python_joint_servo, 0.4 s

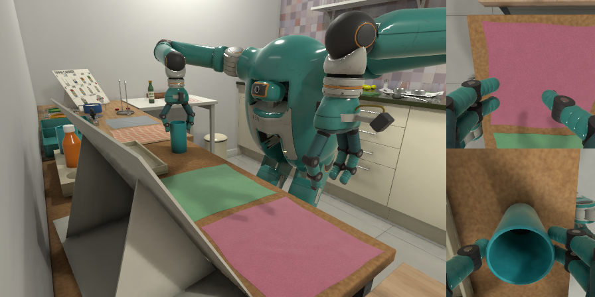R joints 93 85 -72 134 -87 81 80, 369 -241 899, 0 0 -100, -99 17 0, 61, tips 0 -41 146, 12 37 147, -12 37 147. L joints 90 93 -68 103 -80 86 20, 469 395 939, 0 -1 -100, 98 -20 0, 45, tips 0 31 145, 12 -30 147, -12 -30 147. Torso joints 429. Base. Camera 905 580 1138, -65 -69 -32, -73 68 1
right.servo_j([1.622, 1.491, -1.254, 2.331, -1.520, 1.410, 1.390])
right.gripper.move(0.061)
right.move_thumb(0.000, -0.041, 0.146)
right.move_index(0.012, 0.037, 0.147)
right.move_middle(-0.012, 0.037, 0.147)
left.servo_j([1.567, 1.627, -1.182, 1.790, -1.389, 1.497, 0.343])
left.gripper.move(0.045)
left.move_thumb(0.000, 0.031, 0.145)
left.move_index(0.012, -0.030, 0.147)
left.move_middle(-0.012, -0.030, 0.147)
torso.move(0.429)
base.move(0.000, 0.000, 0.000)

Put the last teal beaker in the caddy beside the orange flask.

right.servo_j([1.634, 1.497, -1.244, 2.332, -1.501, 1.421, 1.388])
right.gripper.move(0.041)
right.move_thumb(0.000, -0.036, 0.145)
right.move_index(0.012, 0.031, 0.147)
right.move_middle(-0.012, 0.032, 0.147)
left.move_thumb(0.000, 0.032, 0.146)
left.move_index(0.012, -0.031, 0.147)
left.move_middle(-0.012, -0.031, 0.147)
